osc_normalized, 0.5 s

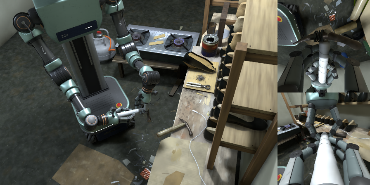R 527 101 166, 0 97 -26, 100 0 0, 18, tips 0 -17 145, 12 20 146, -12 18 147. L 529 153 158, 0 -37 -93, 100 0 0, 21, tips 0 21 145, 12 -18 146, -12 -18 146. Camera 1352 -122 1281, -63 22 -75, 43 90 -10

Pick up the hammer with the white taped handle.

[0.000, 0.000, 0.000, 0.000, 0.000, 0.000, 0.94, 0.000, 0.000, 0.000, 0.000, 0.000, 0.000, 0.000, 0.000, 0.000, 0.000, 0.000, 0.000, 0.000, 0.000, 0.000, 0.39, 0.000, 0.140, 0.028, 0.000, -0.127, 0.022, 0.000, -0.126, 0.021]
